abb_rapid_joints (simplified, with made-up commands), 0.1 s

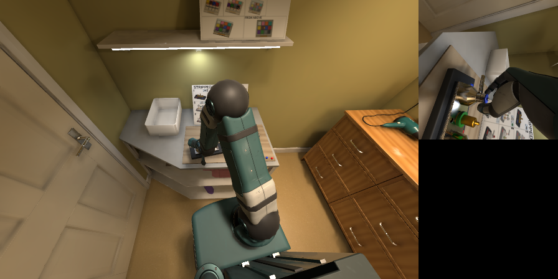R joints -15 34 133 -39 -52, 544 115 110, 51 -35 -79, 59 81 1, 14, tips 15 27 125, 16 67 125, 6 44 74. Torso joints 655. Base. Head -12 52. Camera 13 157 821, 61 -13 -78, -21 -98 0
MoveAbsJ [-15.3,34.0,133.4,-39.0,-51.7], v10, fine, tool0;
g_MoveTo 13.6;
Set_thumb [14.8,26.8,124.6];
Set_index [15.5,67.2,125.5];
Set_middle [6.3,43.6,73.8];
Set_torso [655.4];
Set_base [0.0,0.0,0.0];
Set_head [-12.1,51.6];

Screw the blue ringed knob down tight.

MoveAbsJ [-16.3,39.1,137.2,-57.5,-65.6], v800, fine, tool0;
g_MoveTo 13.2;
Set_thumb [15.2,26.9,124.5];
Set_index [15.5,66.1,125.4];
Set_middle [6.4,43.4,73.5];
